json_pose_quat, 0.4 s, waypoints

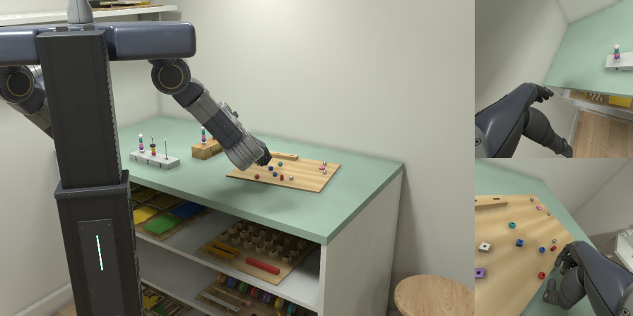R 321 -492 55, -1 -3 -100, -34 -94 3, 15, tips 17 26 106, 17 68 108, 6 43 74, -10 40 66, -21 39 60. L 495 182 218, 0 0 -100, -100 0 0, 96, tips 15 12 123, 21 -106 124, 4 -106 125, -13 -107 122, -28 -104 102. Base. Camera -1185 -183 683, 92 -15 -36, -17 -99 -2
{"right": {"position": [0.321, -0.492, 0.055], "rotation": [0.015, 0.985, -0.173, -0.002], "gripper": 0.015, "thumb": [0.017, 0.026, 0.106], "index": [0.017, 0.068, 0.108], "middle": [0.006, 0.043, 0.074], "ring": [-0.010, 0.040, 0.066], "little": [-0.021, 0.039, 0.060]}, "left": {"position": [0.495, 0.182, 0.218], "rotation": [0.000, 0.707, -0.707, -0.002], "gripper": 0.096, "thumb": [0.015, 0.012, 0.123], "index": [0.021, -0.106, 0.124], "middle": [0.004, -0.106, 0.125], "ring": [-0.013, -0.107, 0.122], "little": [-0.028, -0.104, 0.102]}, "base": [0.000, 0.000, 0.000]}

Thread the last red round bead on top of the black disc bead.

{"right": {"position": [0.324, -0.497, 0.007], "rotation": [0.017, 0.984, -0.177, -0.004], "gripper": 0.014}, "left": {"rotation": [0.000, 0.707, -0.707, -0.001]}}
